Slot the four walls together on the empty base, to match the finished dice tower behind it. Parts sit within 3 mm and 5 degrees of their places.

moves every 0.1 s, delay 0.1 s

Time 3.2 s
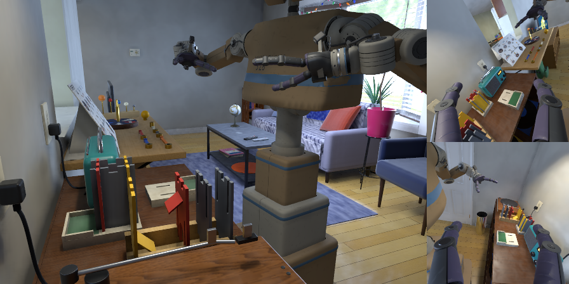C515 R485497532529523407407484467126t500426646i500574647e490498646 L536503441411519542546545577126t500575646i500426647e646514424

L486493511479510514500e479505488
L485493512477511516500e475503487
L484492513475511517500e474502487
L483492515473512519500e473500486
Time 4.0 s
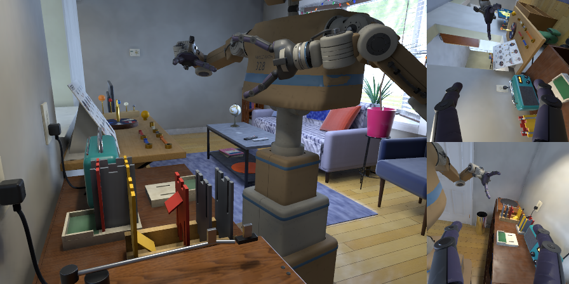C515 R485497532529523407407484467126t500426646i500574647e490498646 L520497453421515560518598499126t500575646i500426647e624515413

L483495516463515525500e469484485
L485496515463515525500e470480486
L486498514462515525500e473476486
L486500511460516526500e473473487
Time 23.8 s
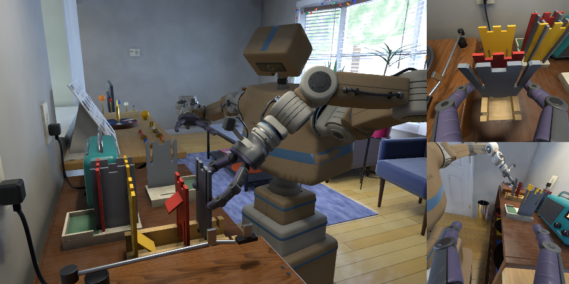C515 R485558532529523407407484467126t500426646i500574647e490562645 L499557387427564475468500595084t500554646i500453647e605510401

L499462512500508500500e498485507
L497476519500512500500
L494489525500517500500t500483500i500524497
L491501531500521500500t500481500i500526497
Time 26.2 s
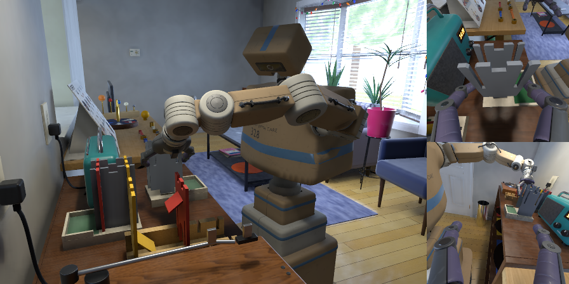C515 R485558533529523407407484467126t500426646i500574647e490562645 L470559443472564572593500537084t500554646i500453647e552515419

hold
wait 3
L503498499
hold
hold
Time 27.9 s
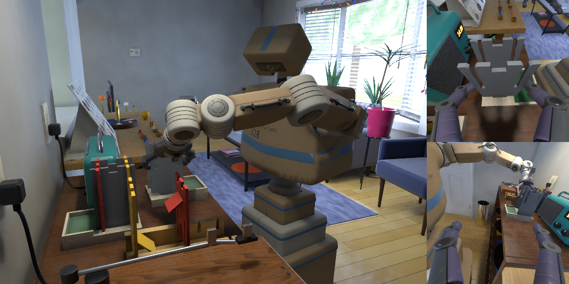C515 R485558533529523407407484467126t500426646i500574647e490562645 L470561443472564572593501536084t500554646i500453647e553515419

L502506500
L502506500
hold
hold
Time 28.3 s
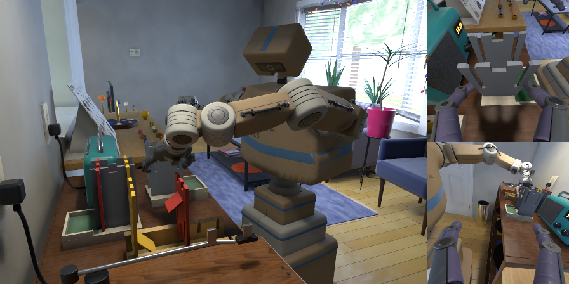C515 R485558533529523407407484467126t500426646i500574647e490562645 L470563443471564572593501537084t500554646i500453647e552517418

hold
L502500500t500491500i500513499
Lt500499500i500500501
Lt500502500i500498500
L503498499t500504500i500496500
L505492493500499500500t500509500i500489500
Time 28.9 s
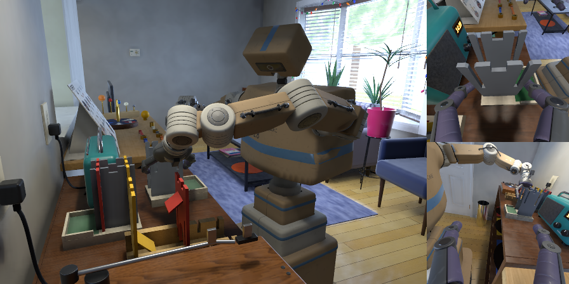C515 R485558533529523407407484467126t500426646i500574647e490562645 L470564443472564572593500537088t500556646i500451647e552518418

L509485484500496501500t500513500i500481500
L512479476501487502500t500510500i500486500
L515474470502478503500t500504500
L515475469502474503500
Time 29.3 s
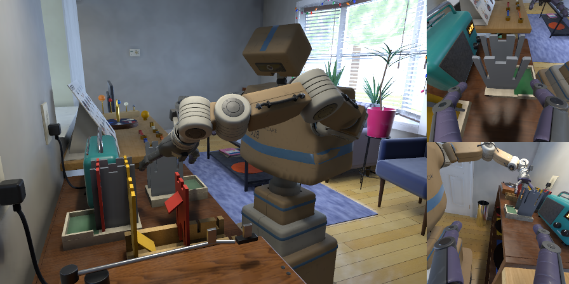C515 R485558532529523407407484467126t500426646i500574647e490562645 L473557435461562568587502549118t500569646i500434647e558512415

L514480469502472503500t500499500
L511484470501472504500e547485487
L509486469501472504500e542495488
L507488468501471503500e534503489
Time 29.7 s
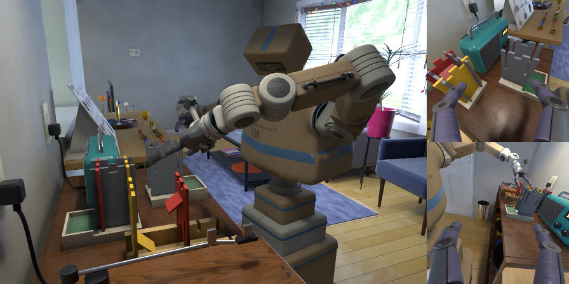C515 R485558533529523407407484467126t500426646i500574647e490562645 L477549421433557547559504580117t500568646i500434647e580501409

L503491467501471503500e526508490
L500492464501471503500e517510491
L496493462502472503500e507511493
L492495458502471504500e497508496
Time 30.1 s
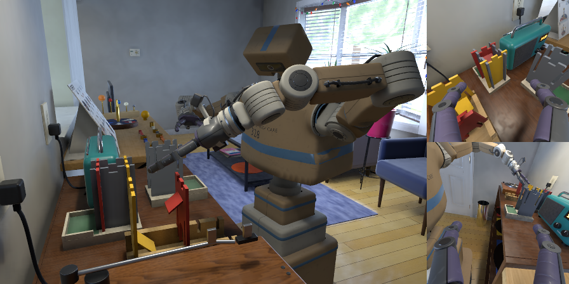C515 R485558532529523407407484467126t500426646i500574647e490562645 L478545404416553515520503598117t500568646i500433647e593503404

L488497456501472504500
L484497456501474503500
L481498458501477503500
L484498468500483502500
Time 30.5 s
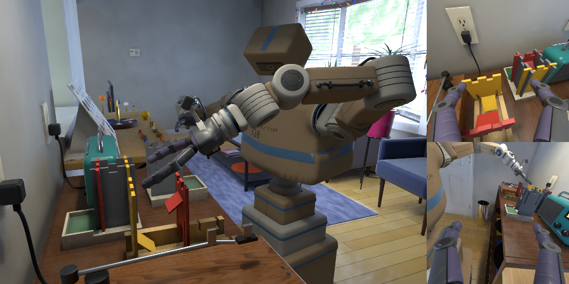C515 R485558532529523407407484467126t500426646i500574647e490562645 L472544384414549483480500598117t500568646i500433647e589505404

L489499479500489502500
L494498490
hold
hold
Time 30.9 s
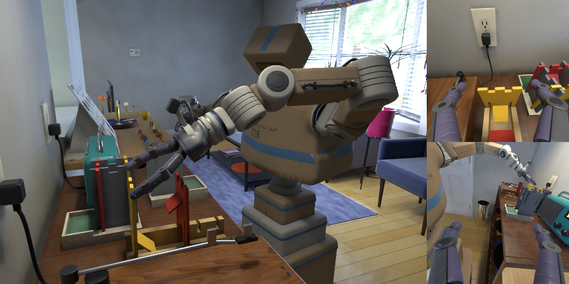C515 R485558532529523407407484467126t500426646i500574647e490562645 L468544376417547471467499595117t500568646i500433647e582505406

L501499500
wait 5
L500498501
hold
hold
hold
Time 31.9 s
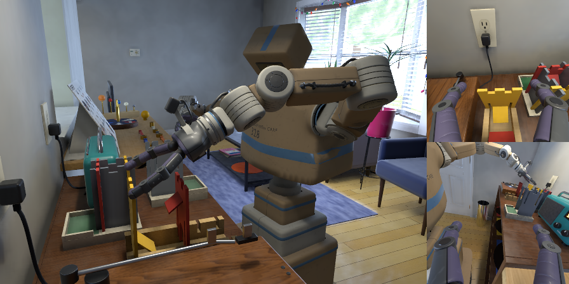C515 R485558532529523407407484467126t500426646i500574647e490562645 L467544376417547471467500595117t500568646i500433647e581505406

L502504501t500488501i500511500
L502509501
L501511500t500490500i500511500
L501511500t500495499i500511499
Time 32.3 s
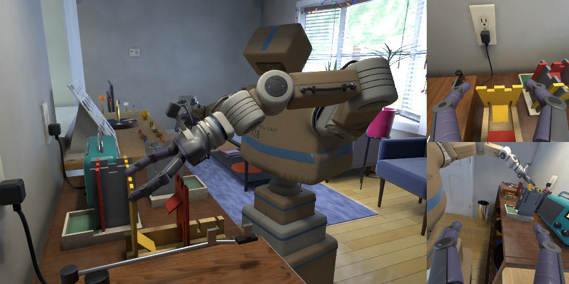C515 R485558532529523407407484467126t500426646i500574647e490562645 L467547376417547471467500595097t500557647i500443647e581506405

L502508500t500496500i500510500
L502504500t500495500i500504500
L502502500t500499501i500508500
L501501500t500485501i500529497
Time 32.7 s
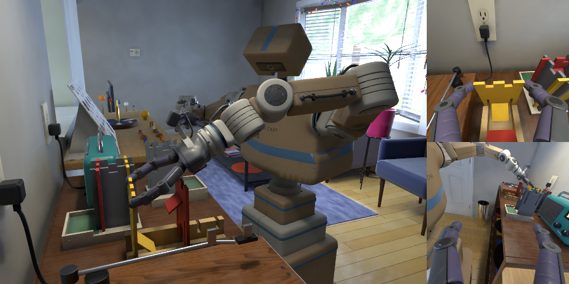C515 R485558532529523407407484467126t500426646i500574647e490562645 L467550376416547471467500595087t500554646i500450647e581508404

Lt500470498i500547489
Lt500464496i500550486
Lt500464495i500550485
Lt500467495i500546487
Lt500471497i500542490
L501499501t500475498i500537493
L501496501t500479499i500532495
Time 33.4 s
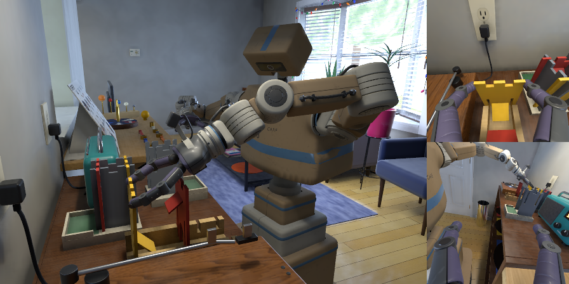C515 R485558532529523407407484467126t500426646i500574647e490562645 L467550376417547471467500595083t500553646i500453647e581508404

L501492501t500481500i500528496
L501484500t500483500i500526497
L501475501t500484500i500524497
L502466503t500484500i500523497
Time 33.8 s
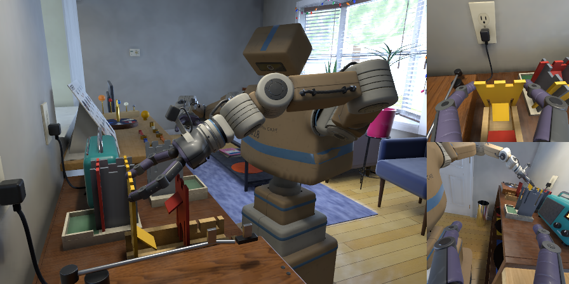C515 R485558532529523407407484467126t500426646i500574647e490562645 L467547376417547471467500595084t500554646i500454647e581507405

L501459504
L501455507
L502453511
L502454518t500483500i500525497
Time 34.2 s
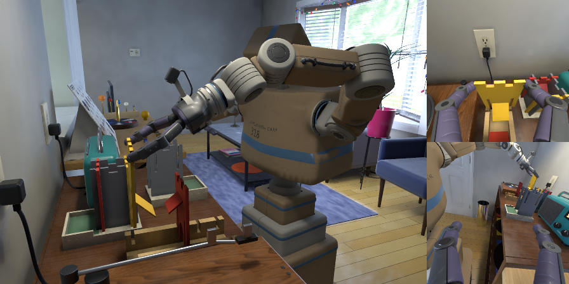C515 R485558532529523407407484467126t500426646i500574647e490562645 L467529378416547472468500595084t500554646i500453647e581500409

L501455524
L501462531500499500500
L501468537
L501475543500498499500e495479524
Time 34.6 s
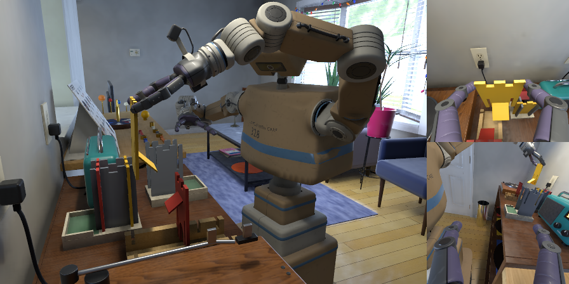C515 R485558532529523407407484467126t500426646i500574647e490562645 L467513388416547471467500594084t500554646i500453647e580490416

L500482546e493480525
L499488550500498499500
L498493551501498499500
L498498550
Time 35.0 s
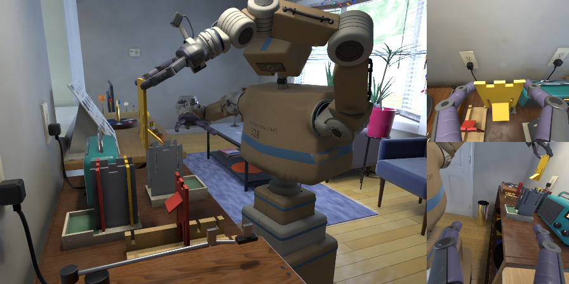C515 R485558533529523407407484467126t500426646i500574647e490562645 L467504411418548469464500593084t500554646i500453647e579482426

L497501550500499499500
L496504549
L496507547
L497510541
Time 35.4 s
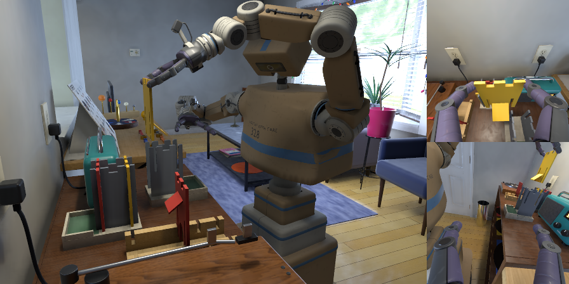C515 R485558533529523407407484467126t500426646i500574647e490562645 L464506433419549467463500593084t500554646i500453647e573477437

L497512535
L498513525
L500511517
L501508509
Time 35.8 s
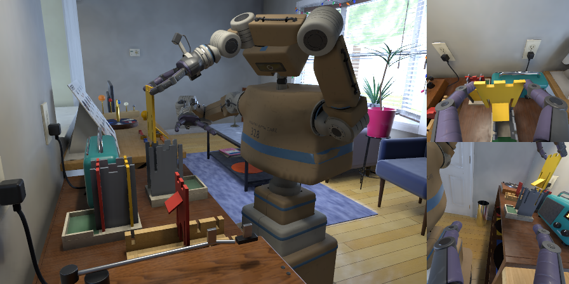C515 R485558533529523407407484467126t500426646i500574647e490562645 L463511446419549468463500593084t500554646i500453647e568476444

L501504504
L501501501
hold
hold
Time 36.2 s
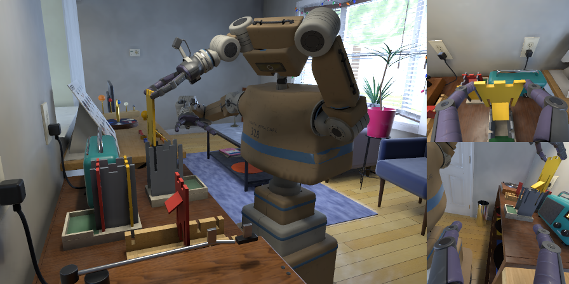C515 R485558533529523407407484467126t500426646i500574647e490562645 L462514448419549468463500593084t500554646i500453647e567477445

hold
hold
L502499499
hold
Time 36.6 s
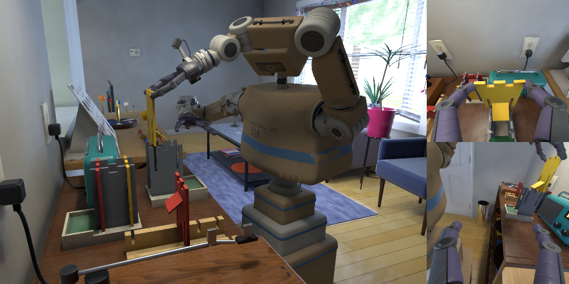C515 R485558533529523407407484467126t500426646i500574647e490562645 L462514448419549468463500593084t500554646i500453647e567477445

hold
hold
L502499499
L502500499
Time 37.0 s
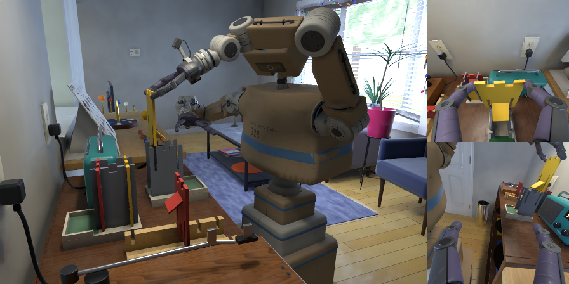C515 R485558533529523407407484467126t500426646i500574647e490562645 L462514448419549468463500593084t500554646i500453647e567477445

L502501500
L501502500500501500500
L501506500
L502511499
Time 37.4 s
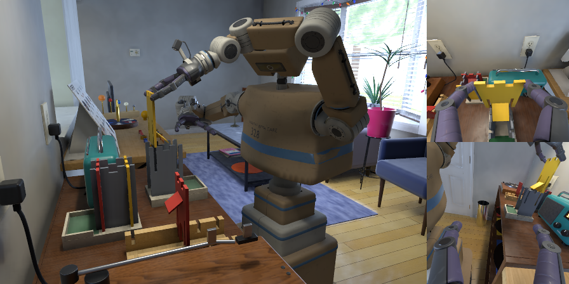C515 R485558533529523407407484467126t500426646i500574647e490562645 L462515448419549468464500593084t500554646i500453647e567477445

L502518499
L502523499e494505497
L502526499
L502526500
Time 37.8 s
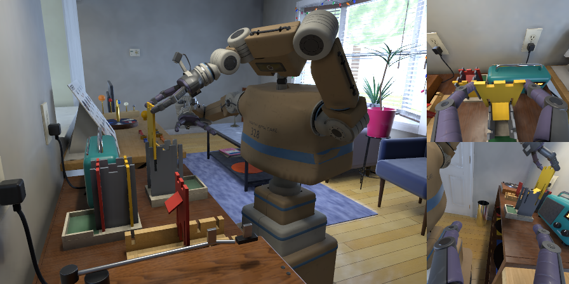C515 R485558533529523407407484467126t500426646i500574647e490562645 L462524448419549468464500593084t500554646i500453647e565479443

L502523500
L502522500
L502523500
L502526500
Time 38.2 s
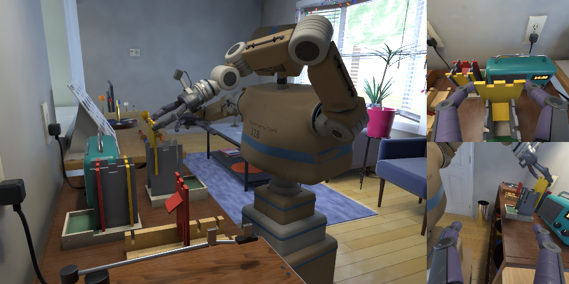C515 R485558533529523407407484467126t500426646i500574647e490562645 L463535448419549468464500593084t500554646i500453647e562482441

L502526500
L502525499
L502519500
L502513500
